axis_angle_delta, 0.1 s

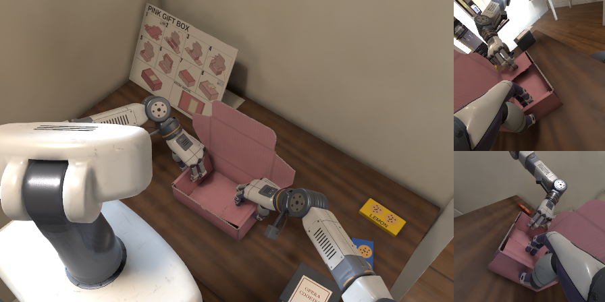R 470 76 828, -2 26 -96, -2 96 26, 44, tips 15 18 124, 23 77 126, 6 76 125, -10 40 66, -21 39 60. L 450 283 811, 0 -6 -100, -8 99 -6, 12, tips 13 -34 123, 22 -61 125, 5 -61 124, -11 -44 56, -22 -42 51. Base. Camera -14 -301 1866, 45 42 -79, 67 -74 -1

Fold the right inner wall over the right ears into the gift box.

right position: -0.1 0.1 -1.2; rotation: -0.94 -0.13 0.33 9.4; gripper: 3.8; thumb: 0.0 0.6 -0.1; index: 0.0 -0.3 0.0; middle: 0.0 -0.2 0.0; ring: 0.0 0.0 0.0; little: 0.0 0.0 -0.1
left position: 0.1 0.0 -0.4; rotation: 0.75 0.61 -0.25 0.2; gripper: 0.0; thumb: 0.2 -3.2 -1.5; index: -0.2 1.5 -0.6; middle: 0.0 1.5 -0.7; ring: 0.0 0.0 0.0; little: 0.0 0.0 0.0
base: 0.0 0.0 0.0
